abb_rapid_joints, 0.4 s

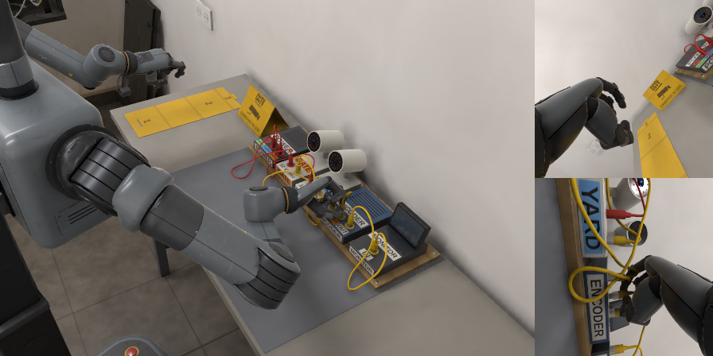R joints 27 59 -70 99 -37 -79 68, 589 -329 71, 43 -78 -45, 87 23 43, 0, tips 12 35 107, 25 55 110, 6 45 63, -14 43 57. L joints 42 103 -77 130 -28 -35 105, 545 283 195, 56 14 -82, -80 34 -49, 12, tips 18 -26 107, 26 -66 109, 6 -44 75, -13 -41 66. Torso joints 726. Base. Camera -179 -808 927, 54 53 -65, 70 -71 1
T_ROB_R: MoveAbsJ [27.4,58.6,-70.0,98.7,-36.9,-79.2,68.4], vmax, fine, tool0;
T_ROB_R: g_MoveTo 0.0;
T_ROB_R: Set_thumb [12.2,35.4,107.5];
T_ROB_R: Set_index [24.6,55.0,110.0];
T_ROB_R: Set_middle [5.6,45.1,63.3];
T_ROB_R: Set_ring [-13.5,42.6,56.6];
T_ROB_L: MoveAbsJ [41.7,103.2,-76.5,130.1,-28.3,-35.2,104.8], vmax, fine, tool0;
T_ROB_L: g_MoveTo 12.5;
T_ROB_L: Set_thumb [17.5,-26.2,107.5];
T_ROB_L: Set_index [25.7,-66.4,108.8];
T_ROB_L: Set_middle [5.6,-43.9,75.0];
T_ROB_L: Set_ring [-13.2,-40.7,66.1];
Set_torso [726.0];
Set_base [0.0,0.0,0.0];

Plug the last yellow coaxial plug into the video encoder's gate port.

T_ROB_R: MoveAbsJ [26.4,58.6,-70.6,97.2,-37.8,-78.2,69.8], vmax, fine, tool0;
T_ROB_R: g_MoveTo 0.1;
T_ROB_R: Set_thumb [21.1,58.8,92.7];
T_ROB_R: Set_index [22.6,30.6,90.7];
T_ROB_R: Set_middle [5.6,45.2,63.3];
T_ROB_R: Set_ring [-13.4,42.3,56.2];
T_ROB_L: MoveAbsJ [42.0,103.0,-76.6,130.4,-27.5,-35.5,103.9], vmax, fine, tool0;
T_ROB_L: Set_thumb [17.6,-26.1,107.5];
T_ROB_L: Set_index [25.8,-66.7,108.8];
T_ROB_L: Set_middle [5.6,-43.7,75.5];
T_ROB_L: Set_ring [-13.5,-40.6,65.9];
